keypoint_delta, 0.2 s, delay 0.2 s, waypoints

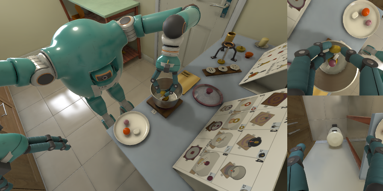R -301 369 67, 0 100 1, 72 -1 69, 126, tips 0 -75 146, 12 74 147, -12 74 147. L 64 411 343, -11 92 -39, -96 0 28, 16, tips 0 20 145, 12 -15 147, -12 -10 147. Base. Camera 1422, -4 79 62, 100 5 0

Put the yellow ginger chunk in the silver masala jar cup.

R500500501500499498500501498 L502555525542488461517487482t500496499i500501499m500504499 B500500500
